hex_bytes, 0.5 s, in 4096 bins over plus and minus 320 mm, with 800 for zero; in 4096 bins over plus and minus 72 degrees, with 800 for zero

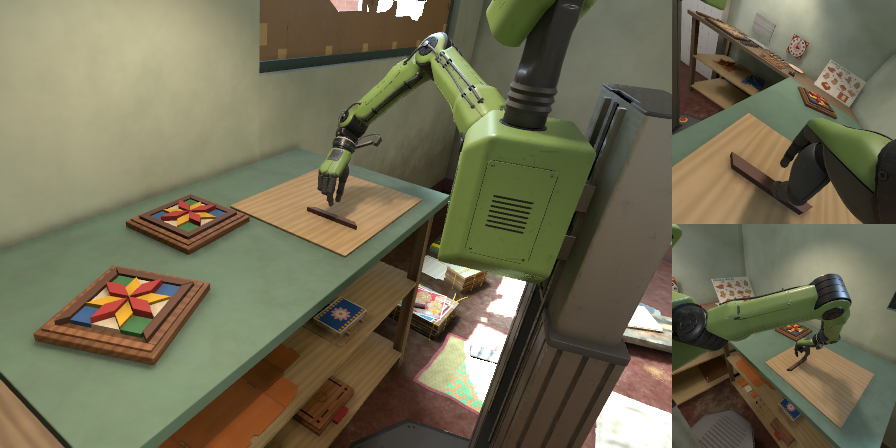R 40 504 1094, 3 99 -10, -51 -7 -86, 12, tips 15 28 124, 15 66 125, 7 44 74, -10 40 66. Base. Camera 572, 4 47 88, 100 -9 0

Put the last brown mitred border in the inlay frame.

7F880984781C7DF839D878067F5800801809801800800800800800800800800801
